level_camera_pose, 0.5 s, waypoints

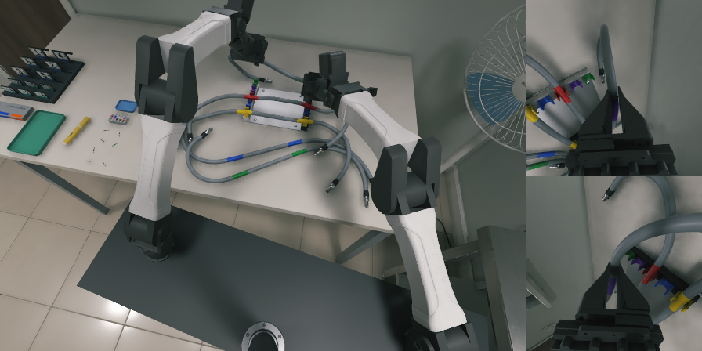R 201 592 632, -10 58 81, -12 80 -59, 11. L -60 557 730, 32 78 54, 24 -61 75, 12. Camera 707, 0 89 46, 100 0 0
R550648408490558581488580441011 L485639432532578554524439575012

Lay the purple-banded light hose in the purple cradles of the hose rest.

R551660411482561577491577437007 L482659427522590538519458589002
